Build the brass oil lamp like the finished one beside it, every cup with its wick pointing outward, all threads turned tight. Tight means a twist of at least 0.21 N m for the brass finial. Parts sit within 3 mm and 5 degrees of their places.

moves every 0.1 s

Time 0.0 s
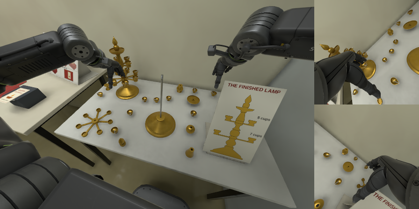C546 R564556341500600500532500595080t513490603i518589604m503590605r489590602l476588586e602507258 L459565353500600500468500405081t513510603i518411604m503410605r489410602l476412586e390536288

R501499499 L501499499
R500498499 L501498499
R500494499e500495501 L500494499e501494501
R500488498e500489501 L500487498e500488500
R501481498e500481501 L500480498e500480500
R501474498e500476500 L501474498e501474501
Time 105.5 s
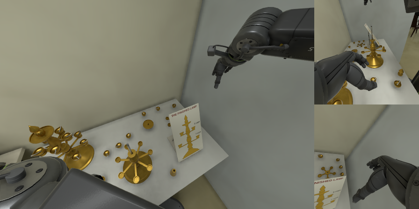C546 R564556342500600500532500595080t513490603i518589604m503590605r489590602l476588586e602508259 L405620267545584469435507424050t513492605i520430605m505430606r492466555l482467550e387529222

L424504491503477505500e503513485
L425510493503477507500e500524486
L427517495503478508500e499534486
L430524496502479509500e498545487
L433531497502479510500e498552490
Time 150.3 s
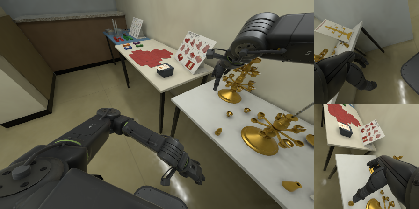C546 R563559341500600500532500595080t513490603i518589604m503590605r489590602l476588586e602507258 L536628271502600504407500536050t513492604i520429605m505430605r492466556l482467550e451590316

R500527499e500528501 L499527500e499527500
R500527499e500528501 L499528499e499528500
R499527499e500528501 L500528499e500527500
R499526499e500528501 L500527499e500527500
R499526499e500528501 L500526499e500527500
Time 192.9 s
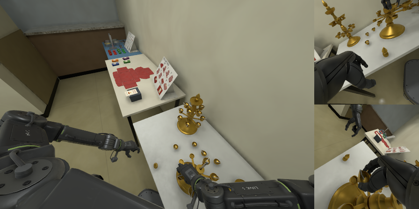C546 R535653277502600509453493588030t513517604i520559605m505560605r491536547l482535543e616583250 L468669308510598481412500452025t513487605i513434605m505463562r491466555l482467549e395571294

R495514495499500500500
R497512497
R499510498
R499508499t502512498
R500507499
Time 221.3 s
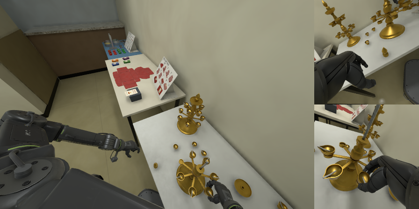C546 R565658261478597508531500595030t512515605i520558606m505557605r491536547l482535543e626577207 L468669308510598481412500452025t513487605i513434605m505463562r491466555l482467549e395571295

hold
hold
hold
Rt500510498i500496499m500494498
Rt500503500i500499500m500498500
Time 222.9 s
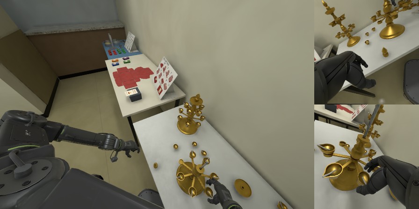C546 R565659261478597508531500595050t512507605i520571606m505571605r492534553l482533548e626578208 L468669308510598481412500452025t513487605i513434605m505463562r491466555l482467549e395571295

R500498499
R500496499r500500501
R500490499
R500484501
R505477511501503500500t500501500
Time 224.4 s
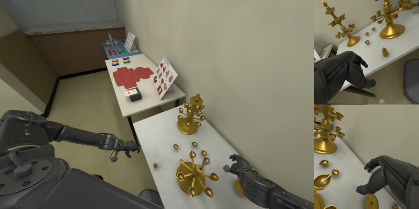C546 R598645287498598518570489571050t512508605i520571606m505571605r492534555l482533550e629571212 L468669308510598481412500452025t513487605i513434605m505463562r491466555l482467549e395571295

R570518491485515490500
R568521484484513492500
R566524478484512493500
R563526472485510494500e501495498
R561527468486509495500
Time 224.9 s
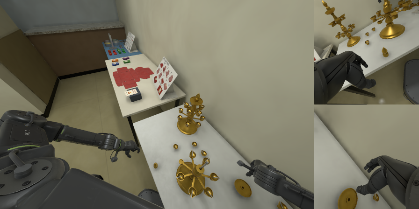C546 R626654281510599496581495559050t512508605i520571606m505571605r492534555l482533550e629569211 L468669308510598481412500452025t513487605i513434605m505463562r491466555l482467549e395571295

R559527465488507496500
R557528462490506496500
R555528459492505497500
R553529456494504498500
R552529454496503498500
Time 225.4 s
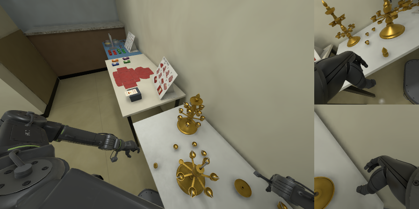C546 R649666265513597481585499552050t512508605i520571606m505571605r492534555l482533550e629568208 L468669308510598481412500452025t513487605i513434605m505463562r491466555l482467549e395571295

R549528453497502499500
R544525455498501499500
R536520459
R524513472
R512506484
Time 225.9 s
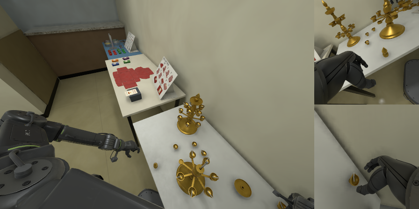C546 R666676248513597478586500551050t512508605i520571606m505571605r492534555l482533550e628570206 L468669308510598481412500452025t513487605i513434605m505463562r491466555l482467549e395571295

hold
hold
hold
hold
R499508502
R500517504
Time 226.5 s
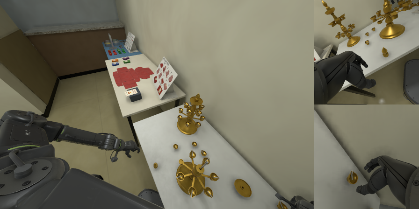C546 R667677247513597478586500551050t512508605i520571606m505571605r492534555l482533550e628571206 L468669308510598481412500452025t513487605i513434605m505463562r491466555l482467549e395571295

R501526504e495521518
R502529502e494523519
R502527499
R501522497
R501514497
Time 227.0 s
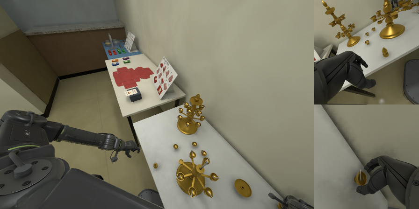C546 R668687248513597478586500551050t512508605i520571606m505571605r492534555l482533550e626579212 L468669308510598481412500452025t513487605i513434605m505463562r491466555l482467549e395571295

hold
hold
hold
hold
Rt500501500i500498500m500497500
Rt500503500i500496500m500495500
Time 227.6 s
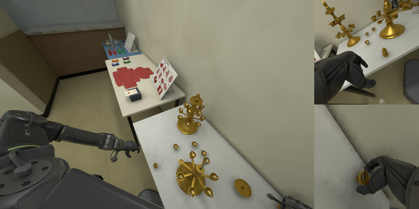C546 R668689247513597478586500551049t512508605i520570606m505570605r492534555l482533550e625581213 L468669308510598481412500452025t513487605i513434605m505463562r491466555l482467549e395571295

Ri500496500m500495500
Rt500504500i500495500m500495500
Rt500503500i500495500m500495500
Rt500504500i500495500m500495500
Rt500504500i500494500m500495500
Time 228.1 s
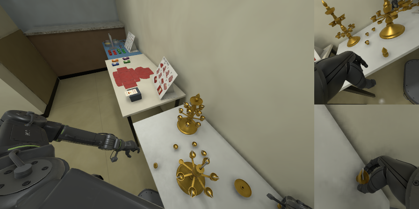C546 R668689247513597478586500551037t513513605i520563606m505562605r492534555l482533550e625581213 L468669308510598481412500452025t513487605i513434605m505463562r491466555l482467549e395571295

Rt500505500i500494500m500495500
Rt500505500i500494500m500495500
Rt500503499i500498499m500499499
Rt501508499i499496499m500498499r500500499
Rt501513497i499495498m500496498r500500497l501500498
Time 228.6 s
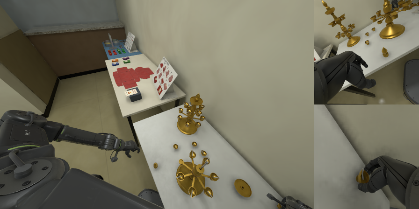C546 R668689247513597478586500551031t513515605i520559606m505559605r492534555l482533550e625581213 L468669308510598481412500452025t513487605i513434605m505463562r491466555l482467549e395571295

Rt501514497i499493498m500494498
R499495499t501514497i499492498m500493498
R499491499r500500498l501500498
R498485499r500500498
R497483499r500500498l500500498
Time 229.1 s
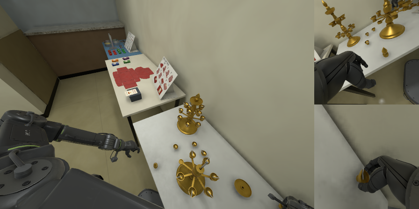C546 R668687247513597478586500551030t513516604i520559605m505558605r492534551l483533547e626579212 L468669308510598481412500452025t513487605i513434605m505463562r491466555l482467549e395571295

R497486498
R498491499r500500498l500500498
R499496499
hold
Rr500501498l500501499
hold
R499497499 L499497499
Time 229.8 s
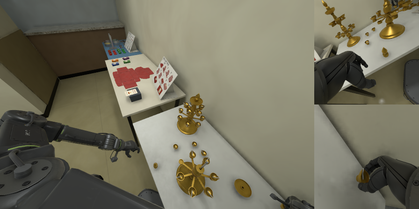C546 R667684247513597478586500551030t513516604i520559605m505558605r492534548l482534544e627576210 L468669308510598481412500452025t513487605i513434605m505463562r491466555l482467549e395571295

R499490499e500491501 L499491499e500491500
R499481499e500482502 L499482499e501482501
R500472499e500473501 L500473499e501473501
R499467500e501468499 L500467500e500468501
R499466499r500501499l500501499e501469498 L500467500e499468501
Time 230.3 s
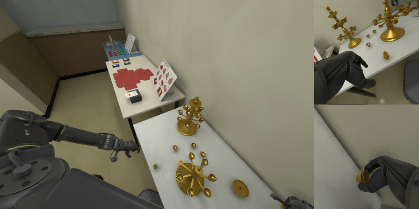C546 R667683247513597478586500551030t513516604i520559605m505558605r492535548l482534544e627576210 L468668308510598481412500452025t513487605i513434605m505463562r491466555l482467549e395570295

R499468499e501470499 L499469499e499470500
R500473499e500474501 L499474499e500473500
R500480500e498480504 L499481499e502479500
hold
hold
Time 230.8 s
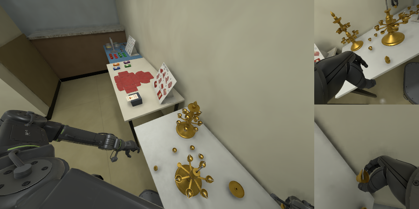C546 R667684247513597478586500551030t513516604i520559605m505558605r492535547l482535543e627576210 L468669308510598481412500452025t513487605i513434605m505463562r491466555l482467549e395571295

hold
hold
R489494511500498500500
R478490525500497501500 L499499499
R465484538500495502500
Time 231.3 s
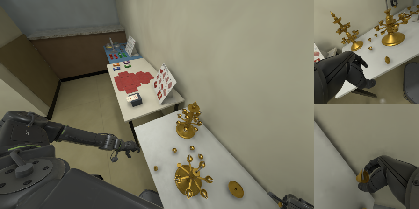C546 R665683250513597478585500552030t513516604i520559605m505558605r492535547l482535543e627576211 L468670308510598481412500452025t513487605i513434605m505463562r491466555l482467549e395571295

R456481544500494502500
R451478546500492502500
R447477546500491502500
R445476544500490502500
R444475542500490502500e501499515
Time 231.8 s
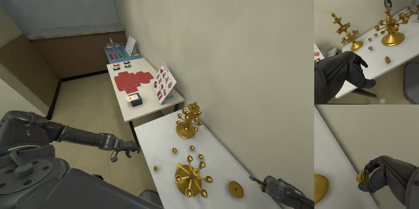C546 R646675269513597479579502561030t513516604i520559605m505558605r492535547l482535543e627575214 L468670308510598481412500452025t513487605i513434605m505463562r491466555l482467549e395571295

R443475540500489502500e501499518
R442475539500488502500
R440476536500487501500
R439476534500487501500
R437476532500486501500
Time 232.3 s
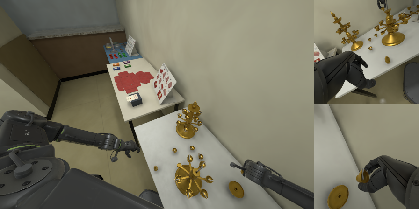C546 R623665284515597482568503573030t513516604i520559605m505558605r492535547l482535543e627575221 L468669308510598481412500452025t513487605i513434605m505463562r491466555l482467549e395571294

R437476530500485500500
R435477528500484500500e492509530
R434478526500484500500e490509534
R433480524500484500500e487511536
R431481521500484499500e485509541
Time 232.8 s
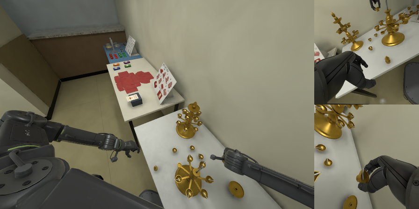C546 R597656297519597485551503586030t513516604i520559605m505558605r492535547l482535543e624579233 L468669308510598481412500452025t513487605i513434605m505463562r491466555l482467549e395571294

R428483518501484500500e482491559
R427486515501483500500e475471578
R428490511501484499500e465459588
R430494506500484498500e453458587
R432502500500484498500e442467578
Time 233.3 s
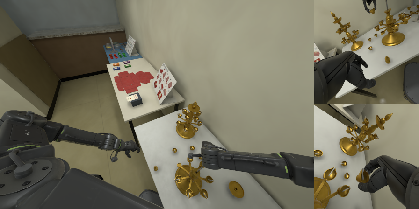C546 R568652303522597491530502595030t513516604i520559605m505558605r492535547l482535543e613571261 L468669308510598481412500452025t513487605i513434605m505463562r491466555l482467549e395571294

R433510493500484498500e435479567
R439524485501484499500e435498551
R447535480501485499500e440516535
R462543478501486500500e460532514
R476543479500488500500e480541497
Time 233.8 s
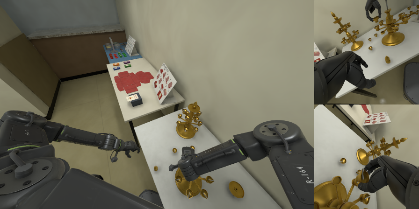C546 R545661299526597497509500600030t513516604i520559605m505558605r492535547l482535543e590571281 L468669308510598481412500452025t513487605i513434605m505463562r491466555l482467549e395571294

R488531485500492500500e494534490
R496517491e500520492
hold
hold
Rt500513498r499501500
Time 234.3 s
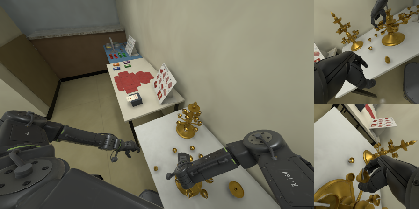C546 R541669296526596499502500600030t513516604i520559605m505558605r492535547l482535543e588580279 L468669308510598481412500452025t513487605i513434605m505463562r491466555l482467549e395571294

hold
hold
hold
R502499498
hold
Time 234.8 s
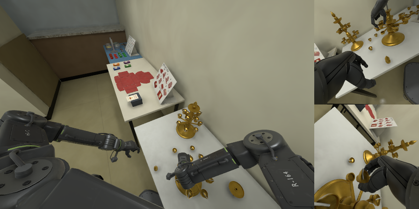C546 R541669295526597499502500600030t512516605i520559605m505558605r491536547l482535543e588580279 L468669308510598481412500452025t513487605i513434605m505463562r491466555l482467549e395571294

hold
hold
R496505499501500501500
R492510499501501501500
R491514498
R494513499e495515495
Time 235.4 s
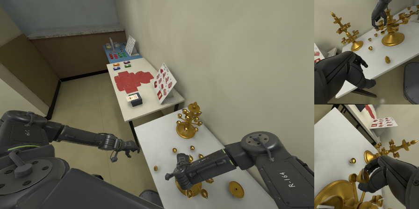C546 R540672295525597499503500600030t512516605i520559605m505558605r491536547l482535543e587582279 L468669308510598481412500452025t513487605i513434605m505463562r491466555l482467549e395571294

R497512498e500515492
R499509499e503513491
R500508498e504512491
R501506499e504511491
R501505499
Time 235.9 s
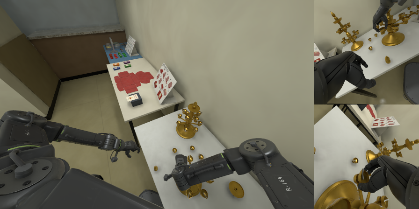C546 R539676295525597499503500600030t512516605i520559605m505558605r491536547l482535543e587588275 L468669308510598481412500452025t513487605i513434605m505463562r491466555l482467549e395571294

hold
hold
hold
Rt501510498i499495499m500496498 L510502489499503500500
Rt501503500i500498500m500498500 L519505479497505500500
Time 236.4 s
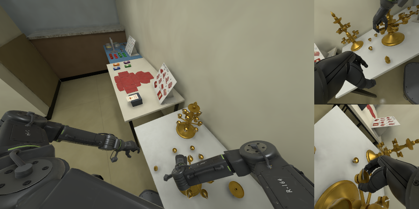C546 R539677295525597500503500600030t512516605i520559605m505558605r491536547l482535543e588589274 L469669307510598480412500453025t513487605i513434605m505463562r491466555l482467549e396571294

R501499499t500499500i500501500m500501500 L525507464496508499500
Rt500499500i500501500m500501500 L526506453495509499500
R501498499t500498500i500502500m500502500 L523504444495508498500
R500496498t500498500i500503500m500503500 L520502439495507498500
R500490498t500495500i500506500m500507500r500499501l500500501e497488509 L518502437495505498500
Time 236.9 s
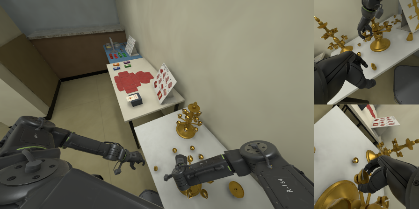C546 R539677295525597500503500600035t512513605i520561605m505560605r491536547l482535543e588589274 L478672289509596473407498463025t513487605i513434605m505463562r491466555l482467549e398579293

R500483497501500501500t500493500i500509500m500510500e492476518 L516502439496503497500
R499476491501499503500t501496500r500498505l501498504e490465523 L516502445497500497500
R499473483502497507500r500499503l500499503e492462522 L515502455497499497500
R499474472502496512500r500499506l501499505e510475506 L511501470
R500478464503494517500e532492486 L506501484499499499500
